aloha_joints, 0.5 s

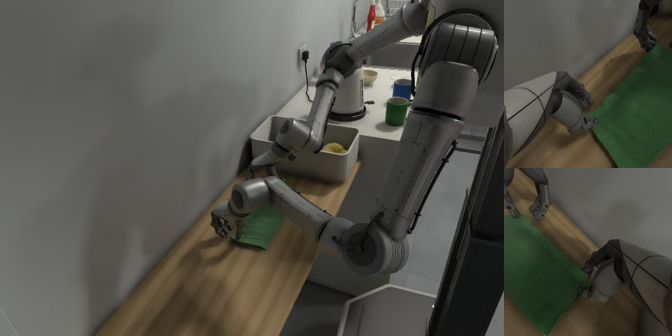R joints 53 28 -100 91 8 -50 99, 564 17 32, -3 9 -100, 95 31 0, 24, tips 15 30 134, 25 71 135, 6 71 135, -11 71 131. L joints 9 30 -31 98 22 -52 21, 574 237 28, -2 -8 -100, -96 29 0, 26, tips 15 -31 134, 25 -72 135, 6 -73 135, -11 -70 132. Torso joints 918. Camera 139 1014 818, 35 -77 -54, -92 -38 -6
[0.152, 0.525, -0.546, 1.709, 0.386, -0.911, 0.366, 0.25, 0.015, -0.031, 0.134, 0.025, -0.072, 0.135, 0.006, -0.073, 0.135, -0.011, -0.070, 0.132, 0.921, 0.486, -1.743, 1.590, 0.133, -0.875, 1.725, 0.23, 0.015, 0.030, 0.134, 0.025, 0.071, 0.135, 0.006, 0.071, 0.135, -0.011, 0.071, 0.131, 0.918]

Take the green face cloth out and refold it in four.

[0.225, 0.531, -0.539, 1.684, 0.431, -0.947, 0.362, 0.20, 0.015, -0.033, 0.134, 0.025, -0.071, 0.135, 0.006, -0.071, 0.135, -0.011, -0.070, 0.132, 0.986, 0.493, -1.740, 1.571, 0.210, -0.843, 1.700, 0.23, 0.015, 0.030, 0.134, 0.025, 0.071, 0.135, 0.006, 0.071, 0.135, -0.011, 0.071, 0.131, 0.918]
